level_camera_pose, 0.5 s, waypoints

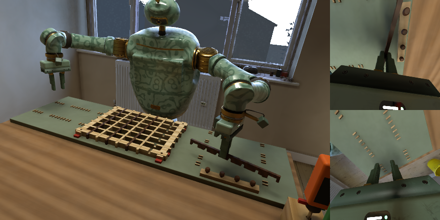R -467 327 946, 0 100 0, -67 0 -74, 30. L 219 377 573, 0 100 -1, -62 -1 -79, 7. Base. Camera 1231, 3 39 92, 100 -8 0
R383582487500600500433500426030 L555594393500600499438499421007 B500500500

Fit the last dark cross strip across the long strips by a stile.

L534594414500600500406500467000
